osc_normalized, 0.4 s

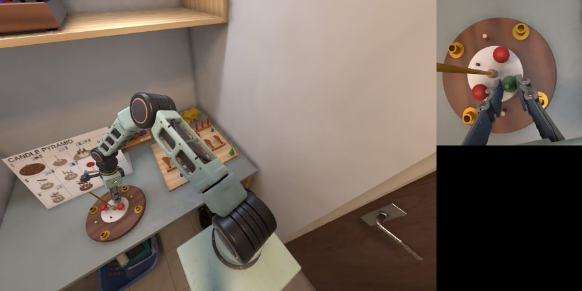R 510 373 76, -9 33 -94, 97 24 -1, 26. Base. Camera -13 93 789, 57 -35 -74, -53 -85 0

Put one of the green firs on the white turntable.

[-0.001, 0.000, -0.002, 0.000, 0.000, 0.000, 0.40, 0.000, 0.000, 0.000]
